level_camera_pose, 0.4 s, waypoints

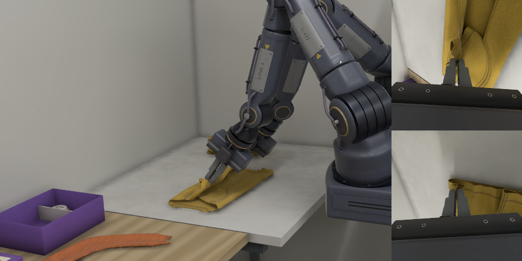R 98 547 1857, -53 79 29, 70 61 -38, 3. L 14 523 1644, -53 80 29, 70 60 -38, 4. Base. Camera 1362, -1 23 97, 100 5 0
R524637714447579529570561462003 L504631661447580529570560462004 B500500500

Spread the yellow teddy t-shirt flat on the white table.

R526638713442575532566566464000 L507636659442576531567565464006
